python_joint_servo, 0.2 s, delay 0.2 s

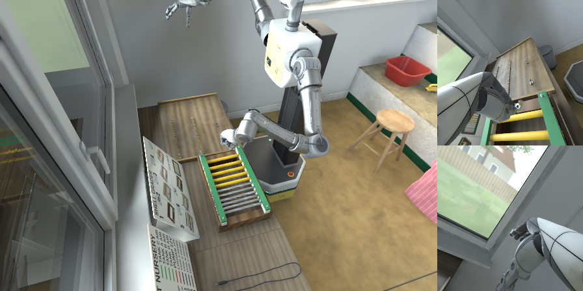R joints -13 128 29 112 -102 43 -115, 589 -353 493, 43 0 -90, 89 -15 43, 104, tips 9 -10 133, 25 112 135, 7 113 135, -11 113 131. L joints 9 55 5 120 88 -87 -37, 502 378 148, 3 -1 -100, -36 93 -2, 0, tips 18 -46 133, 18 -58 135, 7 -48 68, -11 -47 60. Torso joints 731. Base. Camera 810 1207 1101, -20 -66 -73, -96 28 0
right.servo_j([-0.218, 2.230, 0.501, 1.947, -1.777, 0.745, -2.004])
right.gripper.move(0.104)
right.move_thumb(0.009, -0.010, 0.133)
right.move_index(0.025, 0.112, 0.135)
right.move_middle(0.007, 0.113, 0.135)
right.move_ring(-0.011, 0.113, 0.131)
left.servo_j([0.163, 0.961, 0.083, 2.089, 1.537, -1.519, -0.643])
left.gripper.move(0.000)
left.move_thumb(0.018, -0.046, 0.133)
left.move_index(0.018, -0.058, 0.135)
left.move_middle(0.007, -0.048, 0.068)
left.move_ring(-0.011, -0.047, 0.060)
torso.move(0.731)
base.move(0.000, 0.000, 0.000)

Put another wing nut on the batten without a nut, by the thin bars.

right.servo_j([-0.219, 2.231, 0.501, 1.946, -1.776, 0.745, -2.004])
left.servo_j([0.002, 0.965, 0.243, 2.117, 1.434, -1.439, -0.490])
left.move_thumb(0.021, -0.082, 0.112)
left.move_index(0.027, -0.020, 0.111)
left.move_ring(-0.011, -0.046, 0.060)
